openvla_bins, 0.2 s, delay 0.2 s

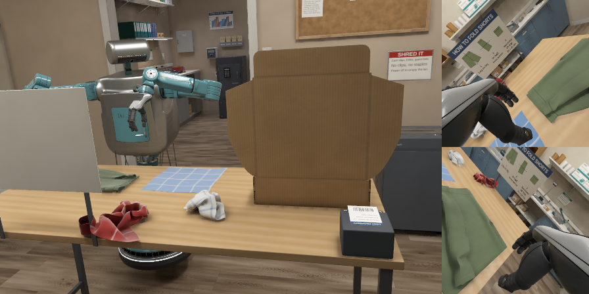R -828 -97 1723, 7 96 27, -2 27 -96, 60, tips 15 9 124, 21 84 125, 4 84 125. L -348 -88 1573, 6 96 27, 37 -27 89, 60, tips 15 -9 124, 21 -84 126, 4 -84 125. Base. Camera 536, -7 -96 -27

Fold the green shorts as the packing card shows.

144 145 125 131 119 127 137 129 135 128 127 124 128 128 125 128 111 147 129 133 135 127 138 128 121 128 128 131 128 128 131 128 128 128 128
